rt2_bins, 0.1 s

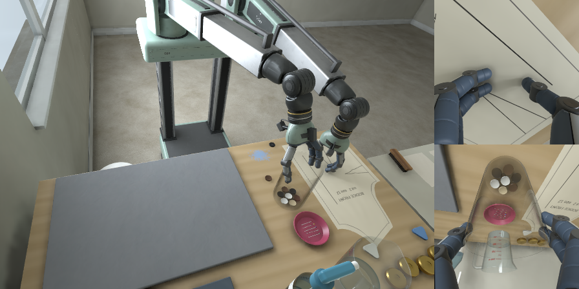R 811 52 141, 44 12 -89, -28 96 0, 92, tips 0 -56 146, 12 53 147, -12 53 147. L 725 236 17, 1 0 -100, -80 -60 0, 41, tips 0 30 145, 12 -28 146, -12 -28 146. Camera 1142 -363 679, -64 28 -72, 31 95 9

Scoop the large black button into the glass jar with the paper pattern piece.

0 128 128 128 128 128 128 101 128 129 128 128 127 128 128 127 128 128 128 128 128 128 128 169 128 128 128 128 128 128 128 128 128
